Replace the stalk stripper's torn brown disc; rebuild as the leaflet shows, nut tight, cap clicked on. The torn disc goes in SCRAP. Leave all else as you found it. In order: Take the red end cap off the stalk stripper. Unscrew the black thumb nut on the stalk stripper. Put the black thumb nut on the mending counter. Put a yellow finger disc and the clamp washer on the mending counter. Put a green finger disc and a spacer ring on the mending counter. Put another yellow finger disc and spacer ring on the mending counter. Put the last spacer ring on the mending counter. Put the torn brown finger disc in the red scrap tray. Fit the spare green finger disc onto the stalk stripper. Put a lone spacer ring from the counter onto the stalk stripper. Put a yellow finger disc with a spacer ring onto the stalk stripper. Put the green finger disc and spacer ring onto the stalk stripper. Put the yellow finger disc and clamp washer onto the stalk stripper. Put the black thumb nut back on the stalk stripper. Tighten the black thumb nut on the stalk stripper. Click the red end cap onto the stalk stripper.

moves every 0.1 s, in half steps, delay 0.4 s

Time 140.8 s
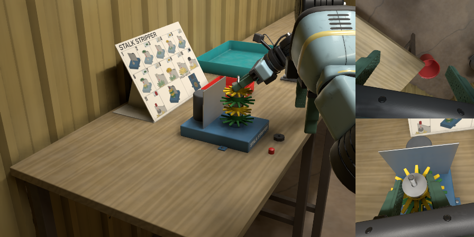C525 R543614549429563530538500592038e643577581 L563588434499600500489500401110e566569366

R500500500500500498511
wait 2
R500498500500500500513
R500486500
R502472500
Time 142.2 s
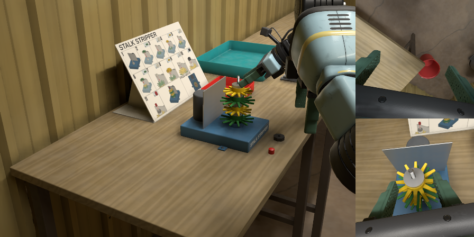C525 R550611547429564529538500592058e647578582 L562588434499600500489500401110e566569366

R561594481449546436500
R543582483457538451500
R524560490470526470500
R511538495482514484500
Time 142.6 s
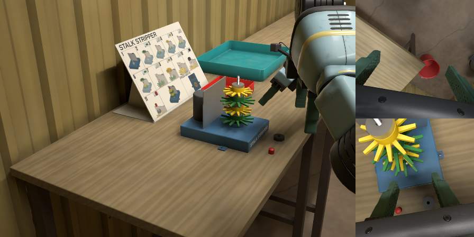C525 R568627543458586527556501583055e646579582 L563588434499600500489500401110e566569366

R503518497
hold
R500500500500500500500
hold
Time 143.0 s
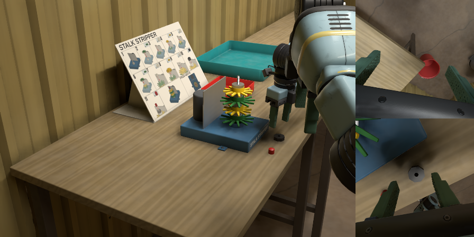C525 R577644540497600504577500564055e642580581 L562588434499600500489500401110e566569366

hold
R500512500
R500526500
R500536502
R500540502e494518501
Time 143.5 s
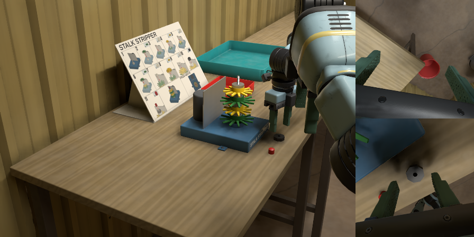C525 R578646539500600500579500562055e642580581 L563588434499600500489500401110e566569366

R500534500e494516501
R500526500e496504499
R500512500e500500500
hold
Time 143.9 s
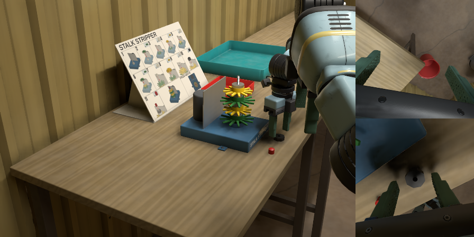C525 R578652539500600500579500562055e641581581 L563588434499600500489500401110e566569366

hold
R500502500500500500460
R500502500500500500460
R500500500500500500460
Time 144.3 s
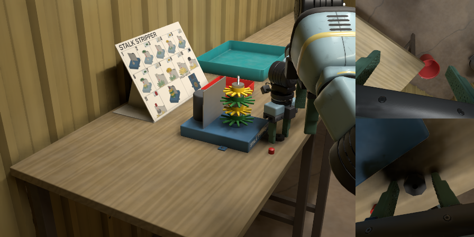C525 R578656539500600500579500562055e640583581 L562589434500600500489500401110e566570366

R500500500500500500462
hold
hold
hold
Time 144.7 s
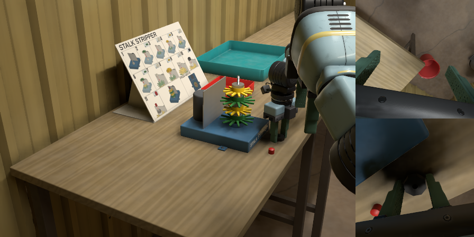C525 R578657539500600500579500562033e640583581 L562588434499600500489500401110e566569366

hold
R500486500
R500470500500498500500
R496448501500490500500
R490426502500480500500
R483410504500470500500
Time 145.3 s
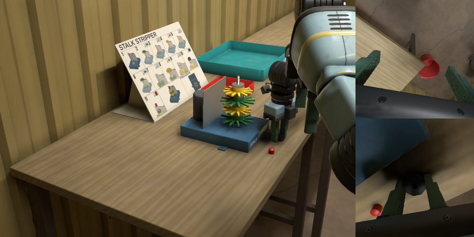C525 R578656540500600500579500562032e640583581 L563588434499600500489500401110e566569366

R475402506500462500500
R467400508500458498500e481466488
R461402510500454500500
R453406512500452500500
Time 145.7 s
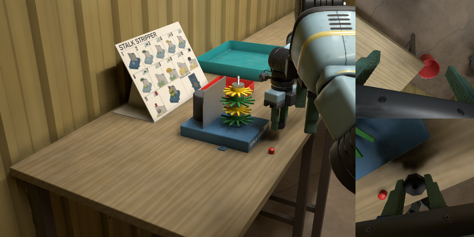C525 R577643540500600500572500570032e641581581 L563588434499600500489500401110e566569366

R446408514500452500500
R436416516502452500500
R429426520502454500500
R425444521500462500500
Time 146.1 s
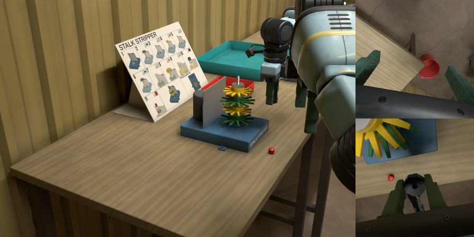C525 R569622542500600500545500589032e638573579 L562588434499600500489500401110e566569366

R427460520500470502500
R446484515500480502500
R467502508502488501500
R485508506
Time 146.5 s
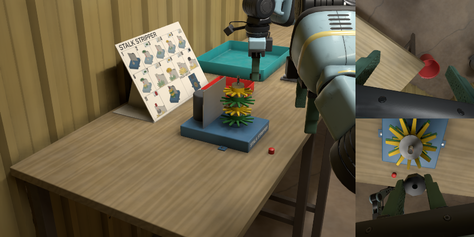C525 R555605545501600500513500599032e628563572 L563588434499600500489500401110e566569366

hold
hold
hold
R500508500
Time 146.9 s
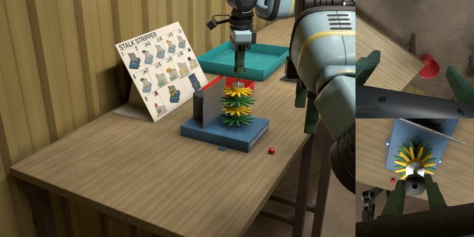C525 R545602547500600500499500600032e619560566 L562588434499600500489500401110e566569366

R500516500
R502520500
R502520500
R500522500e500516508
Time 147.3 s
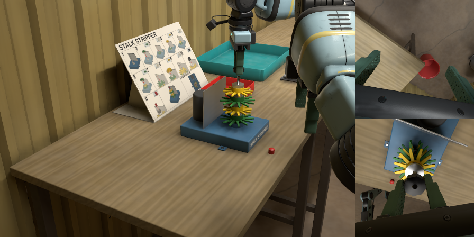C525 R545602548500600501499499600032e619560566 L563588434499600500489500401110e566569366

R500526500
R500522500
R500516500
R500508500
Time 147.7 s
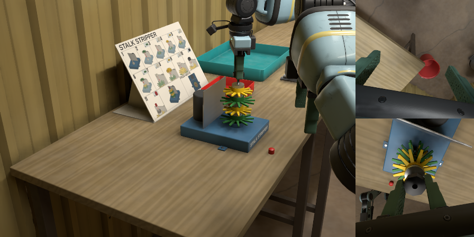C525 R545606548500600501499499600032e619562567 L563588434499600500489500401110e566569366

hold
hold
hold
R500506500500548500500
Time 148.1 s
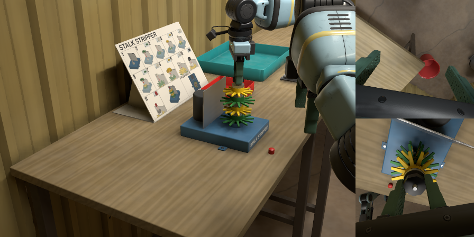C525 R545610548500600501500499600032e619564568 L563588434499600500489500401110e566569366

R500506500500596500500
R500506500500614500500
R500506500500616500500
R500506498500618500500
R500506498500618500500
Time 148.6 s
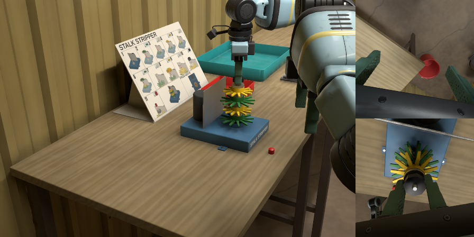C525 R545610548500600500523500597032e619564568 L563588434499600500489500401110e566569365

R500506498500616502500
R500506498500618502500e504494499
R500506498500618500500
R500506498500618500500
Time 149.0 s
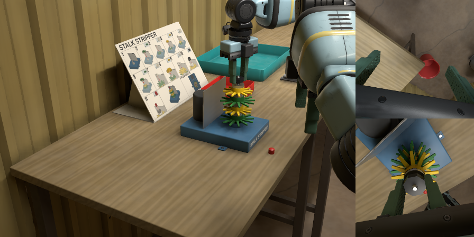C525 R545610548500600500588500547032e620561567 L563588434499600500489500401110e566569366

R500506498502616500500
R498504499502618500500
R498504499502618500500
R498504499502618500500
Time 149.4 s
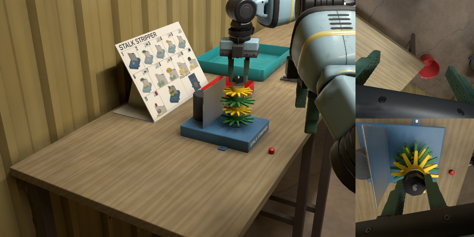C525 R545610548500600500593500463032e620559566 L563588434499600500489500401110e566569366

R498504500502618500500
R498504500502618500500
R498504500502618500500
R498504500502618500500
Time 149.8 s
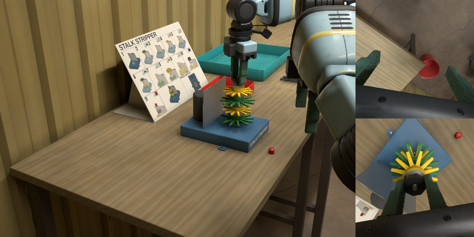C525 R545610548500600500533500406032e621555564 L563588434499600500489500401110e566569366

R498504500502618500500
R498502500502618500500
R499502502502618500500
R499502502502618500500
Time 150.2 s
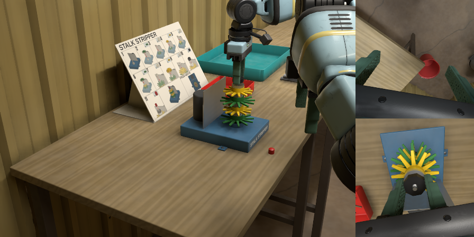C525 R545610548500600500449500414032e621551562 L563588434499600500489500401110e566569366

R499502502502618500500
R499502502502616500500
R500502502502616500500
R500502502500612500500
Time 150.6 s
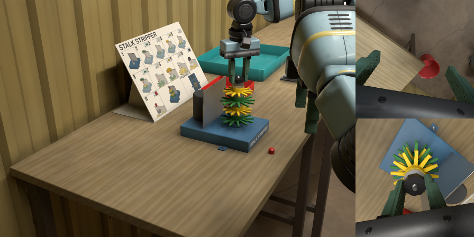C525 R545610547500600500402500482032e621547558 L563588434499600500489500401110e566569366

R500502502500586500500e498492490
R500502502502554500500e500508508
R500502502500526500500
R500500502500508500500
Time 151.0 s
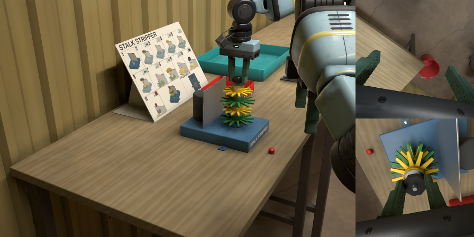C525 R545610547500600500422500563032e621542553 L563588434499600500489500401110e566569366

hold
hold
R500502502500500500514
R500502502502500500513
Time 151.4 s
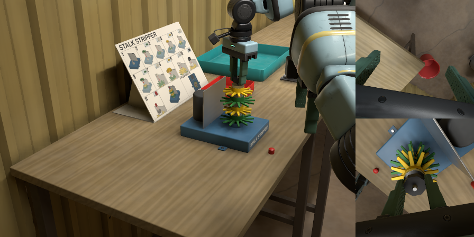C525 R545610547500600500449500586032e621541553 L563588434499600500489500401110e566569366

hold
hold
R500498498500492500500e500508508
R500500498498450499500e501538537
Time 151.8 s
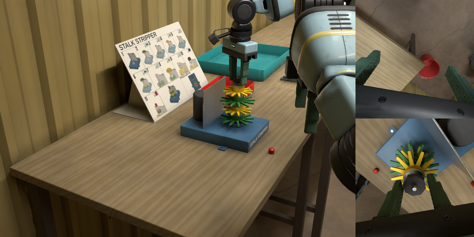C525 R545611548500600500449500586046e621541553 L563588434499600500489500401110e566569366

R500500500498406499500e501552547
R501502504500384500500
R500500500500380500500
R500500498500380500500
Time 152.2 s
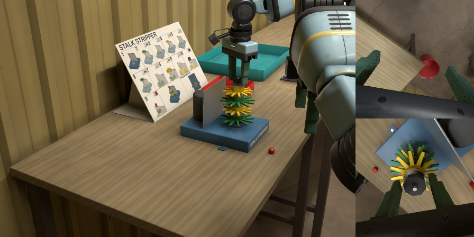C525 R545610547500600501444500583045e621542553 L563588434499600500489500401110e566569366

R500500500500380500500
R500502500500380498500
R500500500500380498500
R500500500500380500500
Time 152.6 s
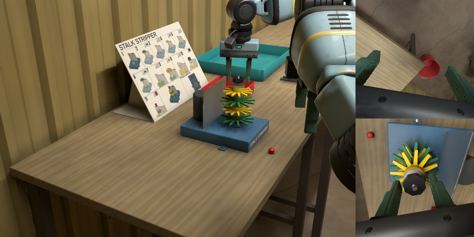C525 R545610548500600500401500513045e621550561 L563588434499600500489500401110e566569366

R500500500500380500500
R500502500500380500500
R500500500500382498500
R500500500500386498500
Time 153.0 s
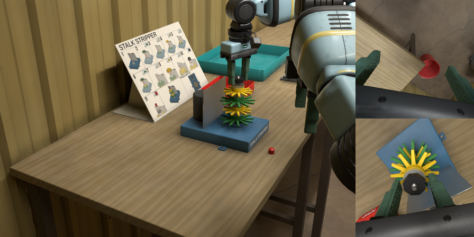C525 R545610548500600500428500431045e620554563 L562588434499600500489500401110e566569366

R500500498500388500500
R500500500500386500500
R500500500500382500500
R500500500500380498500
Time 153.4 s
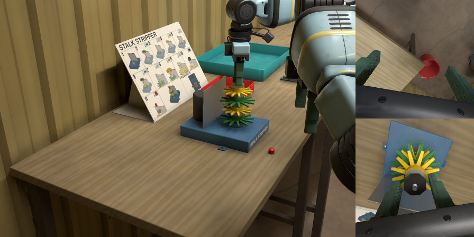C525 R545610548500600500507500400045e620558565 L563588434499600500489500401110e566569366

R500502500500380498500
R500500500500380500500
R500500500500380500500
R500500500500380500500
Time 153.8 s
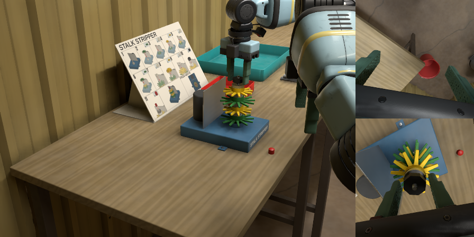C525 R545610548500600500580500440045e620560566 L563588434499600500489500401110e566569366

R500500500500382500500
R500500500500380500500e495516505
R500500500500382498500
R500502500500406498500
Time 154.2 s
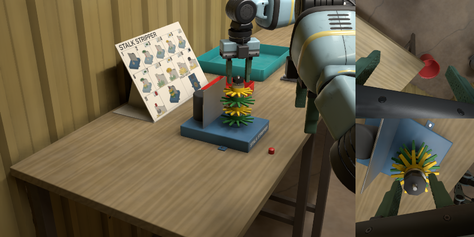C525 R545610548500600500597500525045e619562567 L563588434499600500489500401110e566569366

R500500500500438500460
R500500500500468500460
R500500500498488500462
hold
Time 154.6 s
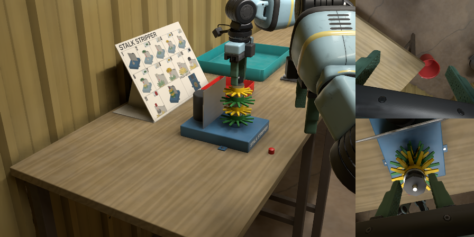C525 R545610548501600500545499589045e619565568 L562588434499600500489500401110e566569366

R500500500500504500500
R500500500500540500500
R500500500500584500500
R500500500500610500500
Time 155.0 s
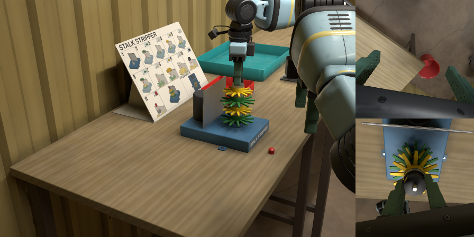C525 R545610548500600500524500597033e619566568 L563588434499600500489500401110e566569366

R500500500500616502500e502494500
R500500500500614502500
R500500500500614502500
R500500498500616502500
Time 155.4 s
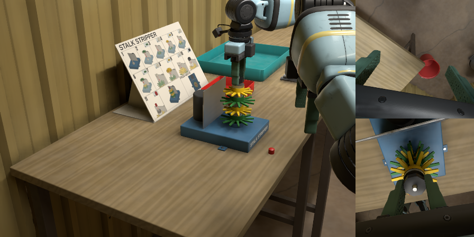C525 R545610548500600500561500579032e619565568 L563588434499600500489500401110e566569366

R500500498502616501500
R500500500502616501500
R500500500502616501500e501492496
R500500500502616500500
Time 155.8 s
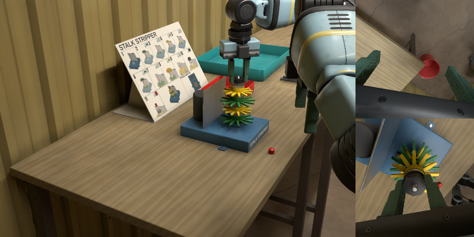C525 R545611548500600500600500506032e619563567 L563588434499600500489500401110e566569366

R498500500502616500500
R498500500502616500500
R498500500502616500500
R498500500502616500500
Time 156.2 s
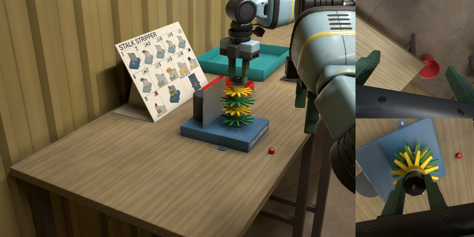C525 R545611548500600499570499429032e620560566 L562589434500600500489500401110e566569366

R498500500502616500500
R498500500502616500500
R498500500502616500500
R498500500502614500500e498486490
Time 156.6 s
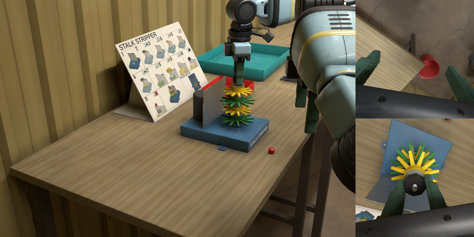C525 R545611548500600499491499400032e621557565 L563588434499600500489500401110e566569366

R498500500502616500500
R498500500502616500500
R500500500501616498500
R500500500500616498500
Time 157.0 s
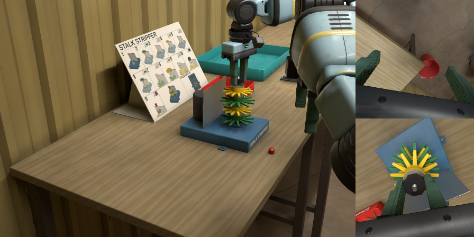C525 R545611548500600499419499441032e621553563 L563588434499600500489500401110e566569366

R500500500500616500500
R500500500502616500500
R500500500500612500500
R500500500500590500500e498492492
